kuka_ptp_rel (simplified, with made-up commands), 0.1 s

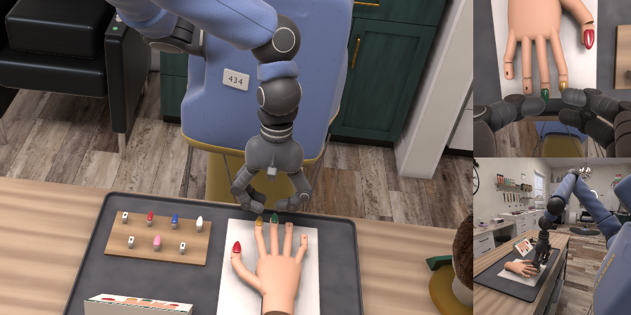R joints 136 14 -108 130 -55 24 -61, 501 89 72, 10 7 -99, 0 -100 -7, 19, tips 0 -21 158, 15 21 160, -15 20 160. Torso joints 455. Base. Camera 1332 110 936, -74 -9 -66, -19 98 8

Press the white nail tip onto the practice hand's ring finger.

PTP_REL {A1 1.07, A2 1.72, A3 -0.48, A4 2.57, A5 0.61, A6 -3.99, A7 0.34}
GRIP(18.2)
